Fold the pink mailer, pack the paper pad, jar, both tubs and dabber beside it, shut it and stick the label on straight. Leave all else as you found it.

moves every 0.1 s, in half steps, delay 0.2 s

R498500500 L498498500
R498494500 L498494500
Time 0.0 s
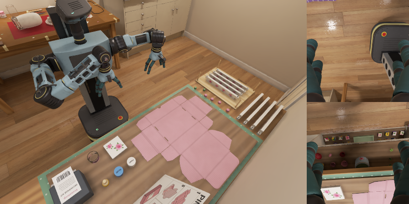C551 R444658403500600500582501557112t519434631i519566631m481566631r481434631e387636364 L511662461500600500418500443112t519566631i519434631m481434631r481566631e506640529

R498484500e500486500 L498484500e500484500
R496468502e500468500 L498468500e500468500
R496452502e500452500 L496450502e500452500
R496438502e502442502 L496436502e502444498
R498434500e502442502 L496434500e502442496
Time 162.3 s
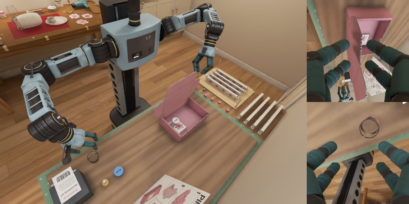C551 R438653314520597516404522485059t519463631i519537631m481538631r481462631e387608371 L573631420483587453572478434023t519520631i519481631m481480631r481520631e588592522

R498558502
R496580500
R496586500
R494586500
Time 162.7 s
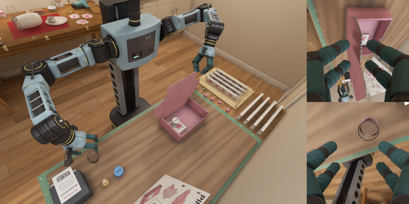C551 R438658314520597516404522485059t519463631i519537631m481538631r481462631e387608371 L573631420483587453572478434023t519520631i519481631m481480631r481520631e588592522

R496584502498502498500
R496576502
R498568502
R498560502498500500500
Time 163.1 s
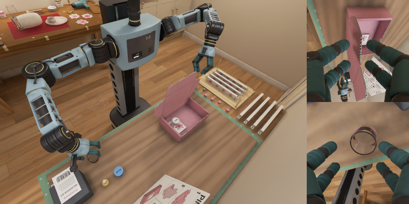C551 R438673314520597516404522486059t519463631i519537631m481538631r481462631e388609370 L573631420483587453572478434023t519520631i519481631m481480631r481520631e588592522

R500554502
R500536502
hold
hold
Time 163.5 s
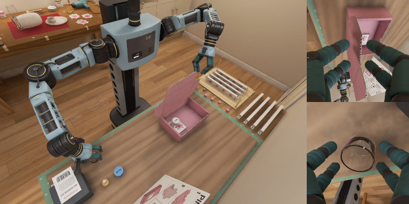C551 R437684314520597516404522486059t519463631i519537631m481538631r481462631e389610369 L573631420483587453572478434023t519520631i519481631m481480631r481520631e588592522

R500500502t499505500i500495500m500495500r500505500
hold
Rt500505500i500495500m500495500r500505500
Rt500505500i500495500m500495500r500505500
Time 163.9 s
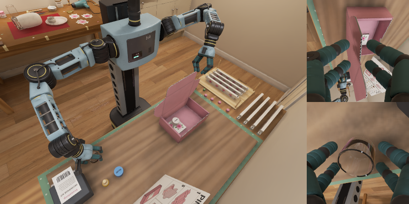C551 R437685314520597516404522486055t519465631i519536631m481536631r481464631e389610369 L573631420483587453572478434023t519520631i519481631m481480631r481520631e588592522

Rt500505500i500495500m500495500r500505500
Rt500505500i500495500m500495500r500505500
Rt500505500i500496500m500495500r500505500
Rt500505500i500499500m500495500r500505500
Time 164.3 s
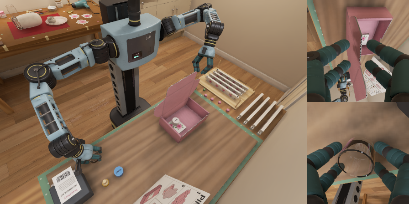C551 R437685314520597516404522486043t518471631i519530631m481530631r481470631e389610369 L573631420483587453572478434023t519520631i519481631m481480631r481520631e588592522

Rt500499500i500501500m500495500r500506500
Rm500495500r500501500
Rt500503500i500495500m500496499r500504499
Rt500509498i500488498m500489497r500511497
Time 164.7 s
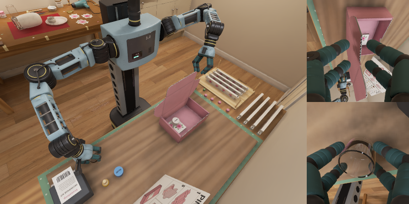C551 R437685314520597516404522486041t518473631i519530631m481526631r481474632e389610369 L573631420483587453572478434023t519520631i519481631m481480631r481520631e588592522

Ri500489498m500490497
Rt500508498i500488497m500488496r500512496
Rt500509498i500486496m500486496r500513496
Ri500484496m500485496r500514496
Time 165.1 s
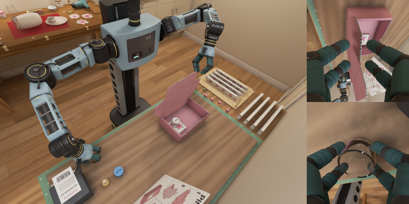C551 R437685314520597516404522486037t519475631i519528631m481524631r481476631e389610369 L573631420483587453572478434023t519520631i519481631m481480631r481520631e588592522

Rt500510497m500485495
Ri500484496r500514496
Rm500484495r500515496
R500492502i500483495r500515495
R500478502t499510497i500482495
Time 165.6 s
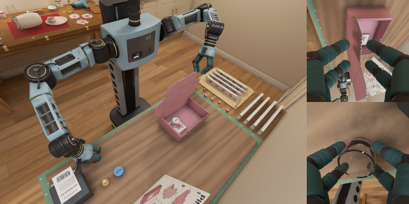C551 R437685314520597516404522486035t519476630i519527631m481523631r481477631e389610369 L573631420483587453572478434023t519520631i519481631m481480631r481520631e588592522

R500454502m500483494r500516495
R500428502t499511497
R520404500500498500500t500512497i500480494m500481494r500517495
R556392494500496500500t500513497i500479494m500480493r500519494
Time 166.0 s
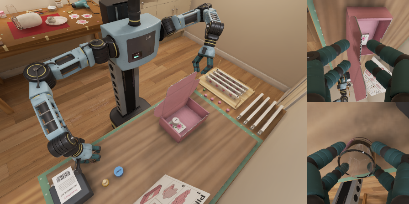C551 R437682314520597515404522486035t519476630i519527631m481523631r481477630e388610370 L573631420483587453572478434023t519520631i519481631m481480631r481520631e588592522

R592394490500492500500
R614408490500490500500i500478493
R630428494502486500500m500479493r500518494e576480442 Le500500502
R642448503502484500500
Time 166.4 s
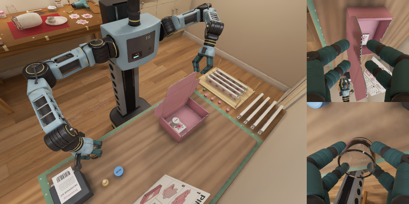C551 R445666313520597515404522484035t519476630i519527631m481523631r481478630e390608368 L573631420483587453572478434023t519520631i519481631m481480631r481520631e588591522

R654466509500484500500
R660482517498484500500
R658492523498484498500
R650496531500484498500
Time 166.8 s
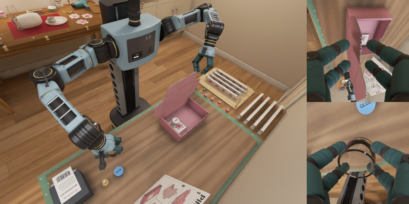C551 R468656312518597518405522476035t519476630i519527631m481523631r481478630e405605358 L573631420483587453572478434023t519520631i519481631m481480631r481520631e588591522

R646498539500484498500
R648500549500484498500e610490482
R646500557498484498500
R638498563498486498500
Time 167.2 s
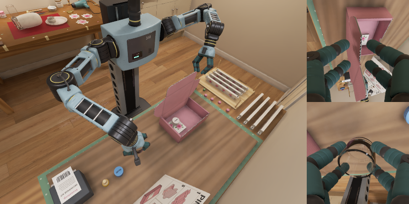C551 R494655317516597520408522467035t519476630i519527631m481523631r481478630e423604351 L573631420483587453572478434023t519520631i519481631m481480631r481520631e588591522

R632498571498486498500
R632498581500484498500
R632500591500484498500
R630500598500484498500
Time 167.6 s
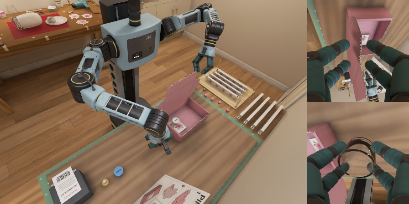C551 R518655327514597521412522459035t519476630i519527631m481523631r481478630e441602350 L574631420483587453572478434023t519520631i519481631m481480631r481520631e588591522

R624502602500484498500
R614506602500484498500
R604510602500484498500
R598516602500486498500
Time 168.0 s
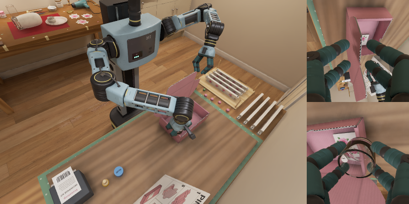C551 R540655342512597522416522450035t519476630i519527631m481523631r481478630e460602354 L574631420483587453572478434023t519520631i519481631m481480631r481520631e588591522

R586520598500486498500
R574524588500488498500
R554520570
R534514548498494498500
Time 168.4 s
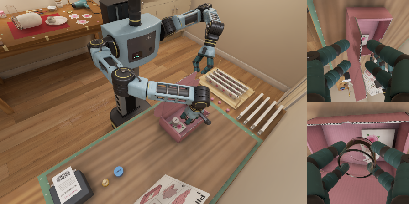C551 R558657359510597523421522443035t519476630i519527631m481523631r481478630e477604362 L574631420483587453572478434023t519520631i519481631m481480631r481520631e588591522

R518508526
hold
R500500504
Ri501478493m501480493r501518494
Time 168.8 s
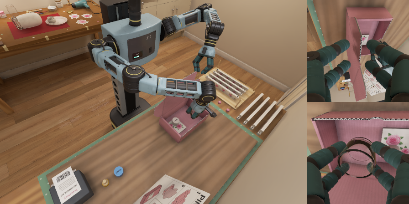C551 R565660369509597523423522440035t519476630i519527631m481523631r481478630e484606369 L574631420483587453572478434023t519520631i519481631m481480631r481520631e588591522

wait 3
Ri501478492m501480493r501518494
R494500500i501478492m501480493r501518494
R492500498i501478492m501480493r501518494
Rt499513496i501478493m501480493r501518494
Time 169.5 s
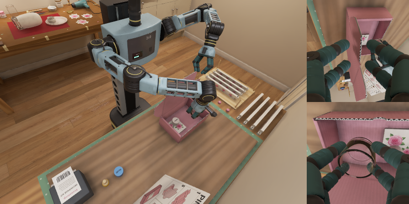C551 R566661369510597523424522439034t519476630i519527631m481523631r481478631e484606369 L574631420483587453572478434023t519520631i519481631m481480631r481520631e588591522

Ri501478493m501480493r501518494
Ri501478493m501480493r501518494
Ri501478493m501480493r501518494
Ri501478493m501480493r501518494
R496516502i501478493m501480493r501518494
R496552502i501478493m501480493r501518494
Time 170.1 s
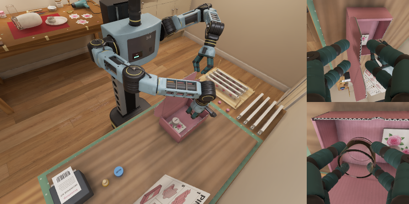C551 R565661369510597523424522439034t519476630i519527631m481523631r481477631e484606368 L574631420483587453572478434023t519520631i519481631m481480631r481520631e588591522

R498586500i501478492m501480493r501518494
R498608500i501478492m501480493r501518494
R498602500i501478492m501480493r502518494
R496580500i501478492m502480493r502518494
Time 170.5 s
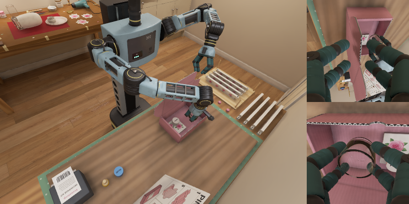C551 R565670369509597523424522439034t519476630i519527631m481523631r481477631e484609369 L574631420483587453572478434023t519520631i519481631m481480631r481520631e588591522

R496552502t500507498i501488497m501489497r501510497
R496526502t500501500i500499500m500499500r500501500
Rt500498500i500502500m500502500r500498500
Rt500496500i500504500m500504500r500496500
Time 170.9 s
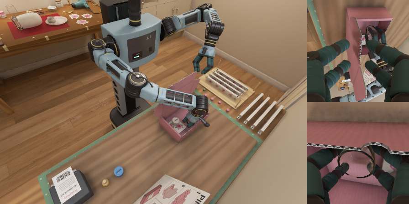C551 R565683369509597523424522439035t519476631i519527631m481523631r481477631e486617371 L574631420483587453572478434023t519520631i519481631m481480631r481520631e588591522

Rt500493500i500506500m500508500r500491500
Rt499492500i500507500m500509500r500490500
Rt499495500i500503500m500506500r500493500
Ri500499500m500502500r500497500
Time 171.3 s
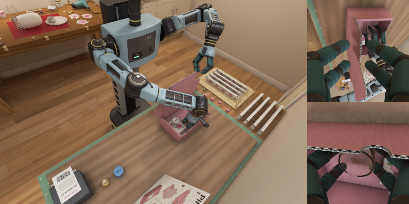C551 R565684369509597523424522439046t519470631i519532631m481529631r481471631e486617371 L574631420483587453572478434023t519520631i519481631m481480631r481520631e588591522

Ri500498500
Ri500499500
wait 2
R496478500
R494452498
R484412486
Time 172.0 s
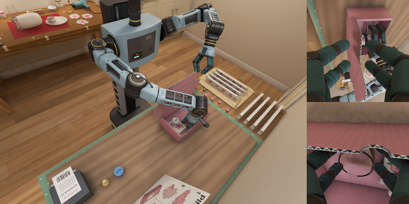C551 R565684369510597523424522439050t518467631i519533631m481533631r481467631e486617371 L574631420483587453572478434023t519520631i519481631m481480631r481520631e588591522

R468390468e468440466
R434404440
R402438416
R376468396496500502500
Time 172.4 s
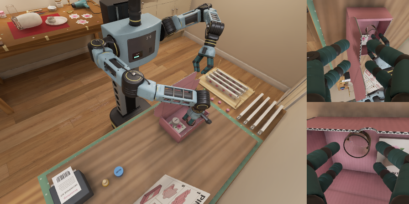C551 R563670366510597522424522439050t518467631i519533631m481533631r481467631e482611367 L574631420483586453572478434023t519520631i519481631m481480631r481520631e588591522

R362484385494500504500
R360492385490498506500
R364496389490498508500
R366498397490498508500
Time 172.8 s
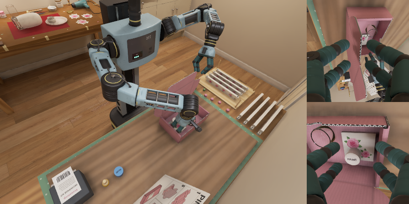C551 R543664348510598520423520439051t518467631i519533631m481533631r481467631e465606356 L574631420483586453572478434023t519520631i519481631m481480631r481520631e588592522

R364500401490500506500
R360504407488500506500e400492488
R356506411488500506500e402492494
R356508413488498506500
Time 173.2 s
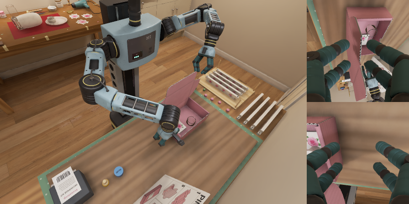C551 R521664331507599514423514438051t518467631i519533631m481533631r481467631e448605351 L574631420483586453572478434023t519520631i519481631m481480631r481520631e588592522

R356508415490498506500
R358508415490498506500
R360508417490500508500
R370508424490500506500
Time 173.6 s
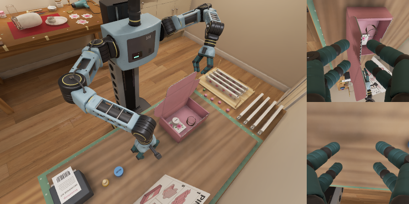C551 R497665316504600507423508436051t518467631i519533631m481533631r481467631e430604350 L573631420483587453572478434023t519520631i519481631m481480631r481520631e588592522

R386506434490500506500
R412504450492500504500
R438502466494500504500
R466500482
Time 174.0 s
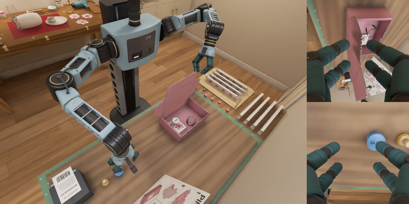C551 R476667303502600502423503436051t518467631i519533631m481533631r481467631e419605352 L573631420483587453572478434023t519520631i519481631m481480631r481520631e588592522

hold
hold
hold
hold
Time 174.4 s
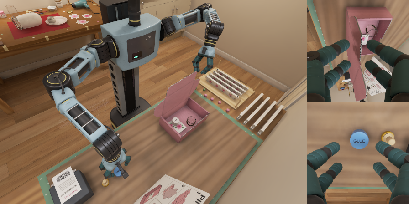C551 R470667299500600500423501436051t518467631i519533631m481533631r481467631e416605353 L573631420483587453572478434023t519520631i519481631m481480631r481520631e588591522

hold
hold
R502500504
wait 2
R500498502
hold
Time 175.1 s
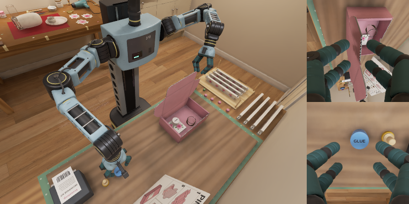C551 R470667299500600500423500436051t518467631i519533631m481533631r481467631e416605353 L573631420483587453572478434023t519520631i519481631m481480631r481520631e588591522

hold
R498520500
R496540500
R494558500
R496562498
R496560500
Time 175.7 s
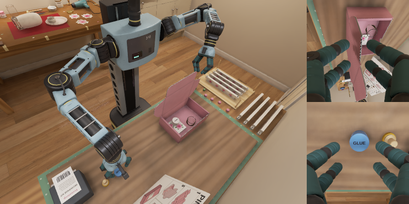C551 R470671299500600500423500436051t518467631i519533631m481533631r481467631e416606353 L573631420483587453572478434023t519520631i519481631m481480631r481520631e588591522

R498554500e512510496
R500552502
R500548502
R498534502
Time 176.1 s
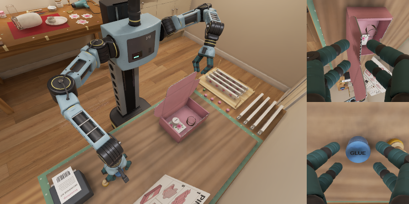C551 R470681299500600501423500436051t518467631i519533631m481533631r481467631e418609352 L573631420483587453572478434023t519520631i519481631m481480631r481520631e588591522

hold
hold
Rt500505500i500495500m500495500r500505500
hold
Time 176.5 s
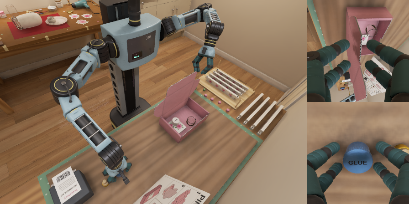C551 R470687298500600500423500436051t518467631i519533631m481533631r481467631e419611352 L573631420483587453572478434023t519520631i519481631m481480631r481520631e588591522

Ri500495500m500495500r500505500
Rt500505500i500495500m500495500r500505500
Ri500495500m500495500r500505500
Rt500504500i500495500m500495500r500505500
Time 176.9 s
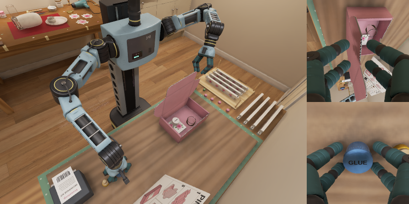C551 R470687299500600500423500436041t518471631i519529631m481528631r481471631e419611352 L573631420483587453572478434023t519520631i519481631m481480631r481520631e588591522

Rt500504500i500495500m500495500r500505500
Rt500504500i500495500m500495500r500505500
Rt500504500i500495500m500495500r500505500
Rt500504500i500495500m500495500r500505500
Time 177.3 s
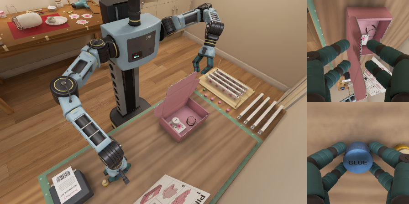C551 R470687299500600500423500436030t518477631i519523631m481523631r481477631e419611352 L573631420483587453572478434023t519520631i519481631m481480631r481520631e588591522

Rt500504500i500495500m500495500r500505500
Rt500499500i500500501m500499500r500505500
Rt500503499i500495498m500495498r500505498
Rt500508497i500486495m500487495r500512495
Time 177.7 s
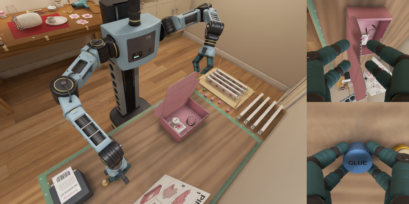C551 R470687299500600500423500436023t518480631i519519631m481519631r481481631e419611352 L573631420483587453572478434023t519520631i519481631m481480631r481520631e588591522

Rt500510497i500484494m500484494r500514495
Rr500513495
Rm500487495
Rr500513495
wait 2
R500484502
R502464504
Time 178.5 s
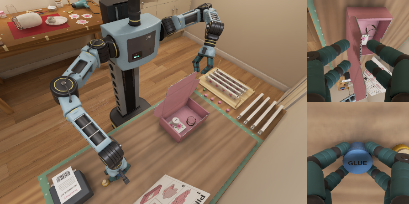C551 R470687299500600500423500436020t518482630i519517631m481517630r481483630e419611352 L573631420483587453572478434023t519520631i519481631m481480631r481520631e588591522

R520430518
R542404534
R576400556i500485494m500486494r500514494
R604414572t500510497i500483493m500484494r500516494
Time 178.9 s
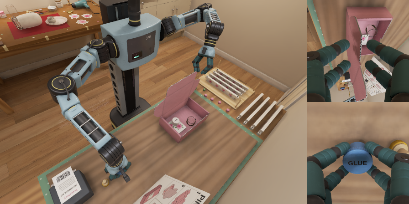C551 R472680300500600500423500436020t518482630i519517631m481517630r481483630e418609352 L573631420483587453572478434023t519520631i519481631m481480631r481520631e588591522

R620440580t500511496i500481492m500482492r500518492
R626460582t500512496m500481492r500519492e568480488
R632472587i500481492e586480488
R634474589t500511496
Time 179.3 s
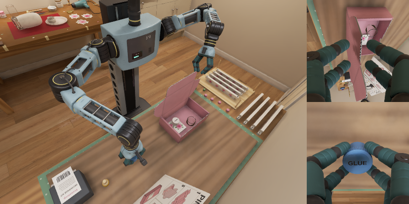C551 R486667310500600500423500436019t519482630i519517631m481516630r481483630e422605351 L573631420483587453572478434023t519520631i519481631m481480631r481520631e588591522

R634476589
R630478588
R630484592
R628490598
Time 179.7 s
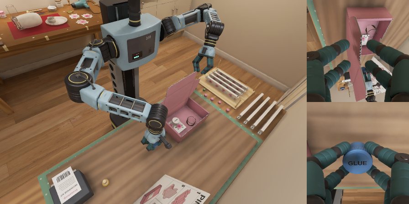C551 R511663326499600500423500436019t519482630i519517630m481516630r481483630e436602350 L574631420483587453572478434023t519520631i519481631m481480631r481520631e588592522

R622496602
R614502604
R604504600
R594506590
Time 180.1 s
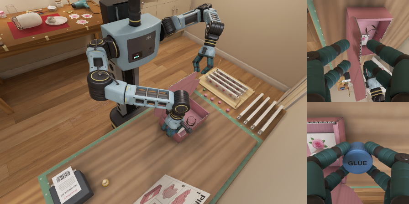C551 R533661342499600500423500436019t519482630i519517630m481516630r481483630e455601352 L574631420483587453572478434023t519520631i519481631m481480631r481520631e588592522

R572504570
R550502550
R524500526
R508500512
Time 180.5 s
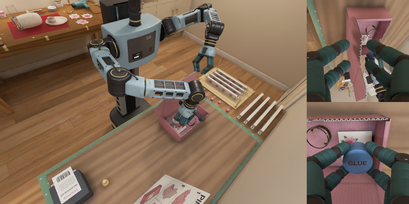C551 R548662357499600500423500436019t519482630i519517630m481516630r481483630e471602359 L574631420483587453572478434023t519520631i519481631m481480631r481520631e588592522

hold
hold
hold
hold
hold
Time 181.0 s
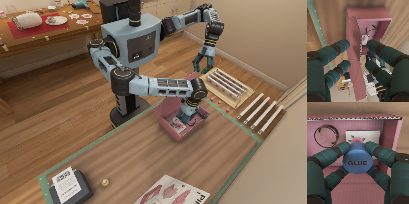C551 R551662359500600500423500436019t519482630i519517630m481516630r481483630e474602361 L574631420483587453572478434023t519520631i519481631m481480631r481520631e588592522

R496498498
R494500498
hold
Ri501480491m501482492r501519492
R498498500
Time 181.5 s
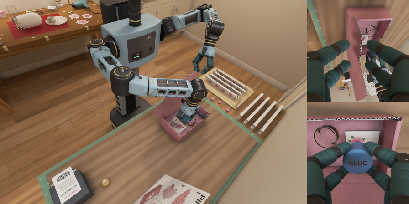C551 R550662359500600500423500436019t519482630i519517630m481516630r481483630e474602361 L574631420483587453572478434023t519520631i519481631m481480631r481520631e588592522

R498498500
hold
R496504500
R496532500
R496566500
R498590500e508538504
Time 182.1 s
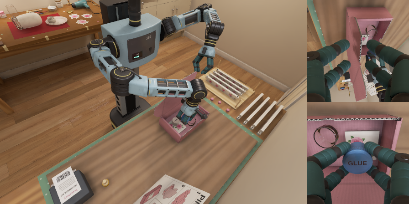C551 R550663358500600500423500436018t519482630i519517630m481516630r481483630e473602360 L574631420483587453572478434023t519520631i519481631m481480631r481520631e588592522

R498596500i501481491m501482492r501519492e508540506
R498580500i501481491m501482492r501519492
R496558502t499508497i501485494m501486494r501514494
R496532502t500503499i500495498m500495498r500505498
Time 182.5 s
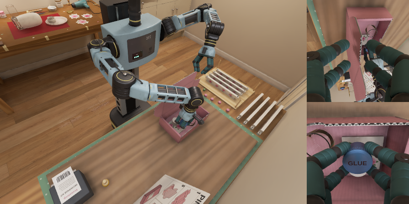C551 R550675358500600500423500436018t519482630i519517630m481516630r481483630e475608361 L574631420483587453572478434023t519520631i519481631m481480631r481520631e588592522

Rt500499500i500501500m500501500r500499500
Rt500497500i500503500m500503500r500497500
Rt500495500i500505500m500505500r500495500
Rt500492500i500509500m500509500r500492500
